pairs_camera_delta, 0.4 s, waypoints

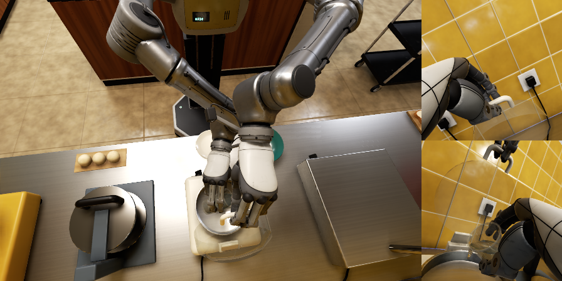R 29 180 578, 2 95 32, -33 31 -89, 42, tips 14 20 134, 25 78 135, 7 79 135, -11 47 60. L 53 145 396, -18 83 53, -15 -56 81, 5, tips 17 -43 134, 26 -65 135, 7 -62 136, -11 -44 66. Camera 778, 4 -43 -90

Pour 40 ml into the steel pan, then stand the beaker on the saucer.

R: position x=+0 y=+1 z=+6 rotation rx=-2.4 ry=-8.4 rz=+5.3 grip=-15 thumb thumb_x=+2 thumb_y=+22 thumb_z=-4 index index_x=-1 index_y=-10 index_z=-2 middle middle_x=+0 middle_y=-9 middle_z=-3 ring ring_x=+0 ring_y=+0 ring_z=+0 | L: position x=+1 y=-1 z=-1 rotation rx=-0.1 ry=+0.0 rz=-0.1 grip=-5 thumb thumb_x=+0 thumb_y=-4 thumb_z=-1 index index_x=+0 index_y=+2 index_z=+0 middle middle_x=+0 middle_y=+2 middle_z=-1 ring ring_x=+0 ring_y=+0 ring_z=+0
